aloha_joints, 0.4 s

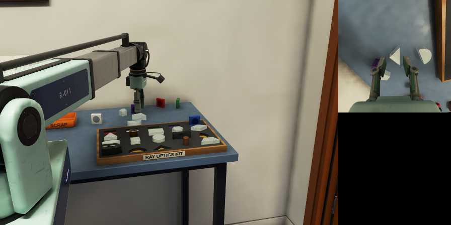R joints -67 89 187 187 0 -89 -93, 381 765 51, 0 0 -100, -36 -93 0, 44. Torso joints 628. Base. Camera 235 -493 462, 20 92 -33, 98 -21 -2
[-1.162, 1.548, 0.187, 0.187, 0.004, -1.547, -1.615, 0.46, 0.628, 0.000, 0.000, 0.000]

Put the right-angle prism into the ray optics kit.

[-1.162, 1.519, 0.187, 0.187, 0.004, -1.517, -1.615, 0.46, 0.628, 0.000, 0.000, 0.000]
